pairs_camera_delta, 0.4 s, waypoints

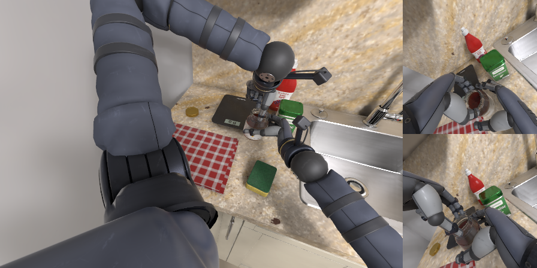R 181 -34 590, -68 -23 70, 70 -50 51, 90, tips 15 -6 124, 21 99 126, 4 99 126, -13 100 122, -27 97 106. L 182 -69 556, 0 72 70, -25 68 -69, 44, tips 15 -17 125, 26 -76 126, 8 -77 125, -10 -43 56, -22 -42 51. Camera 490, 0 -71 -70

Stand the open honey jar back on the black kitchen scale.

R: position x=-1 y=-1 z=+0 rotation rx=-0.3 ry=+0.2 rz=+0.0 grip=-1 thumb thumb_x=+0 thumb_y=+1 thumb_z=+0 index index_x=+0 index_y=+0 index_z=+0 middle middle_x=+0 middle_y=+0 middle_z=+0 ring ring_x=+0 ring_y=+0 ring_z=+0 little little_x=-1 little_y=+3 little_z=-2 | L: position x=-34 y=-32 z=+32 rotation rx=+0.2 ry=-0.3 rz=-0.4 grip=-15 thumb thumb_x=+7 thumb_y=-52 thumb_z=-24 index index_x=-4 index_y=+29 index_z=-9 middle middle_x=-3 middle_y=+29 middle_z=-11 ring ring_x=+0 ring_y=+0 ring_z=+0 little little_x=+0 little_y=+0 little_z=+0
